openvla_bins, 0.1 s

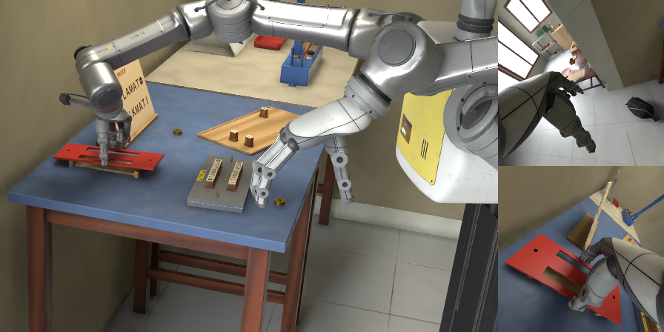R -329 -28 1965, -8 91 40, 20 -38 91, 85, tips 11 2 134, 26 103 136, 7 103 135, -11 44 64. L 76 36 1147, -8 91 40, 98 1 18, 104, tips 9 10 133, 25 -112 135, 6 -113 135, -11 -113 131. Base. Camera 815, 9 -91 -40

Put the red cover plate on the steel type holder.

130 122 125 128 128 128 172 128 128 128 128 128 128 128 128 128 128 128 127 128 128 128 128 128 128 255 128 128 128 128 128 128 128 128 128 128 128 128 128 128 128
